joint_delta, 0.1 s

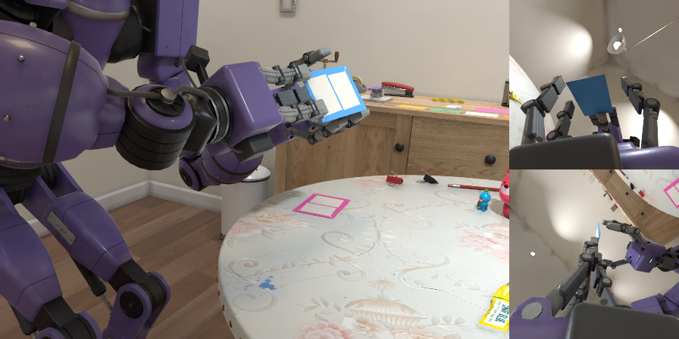R joints 86 88 -64 114 28 34 -160, 593 -50 980, 23 97 7, -81 23 -54, 0. L joints 35 25 -12 131 131 12 -34, 593 61 980, 81 -36 46, -50 0 87, 96. Torso joints 276. Camera 876 -670 1061, -48 83 -27, 86 51 3

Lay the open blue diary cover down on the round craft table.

R513520498505440476514501 L464507517528500487507499 T498
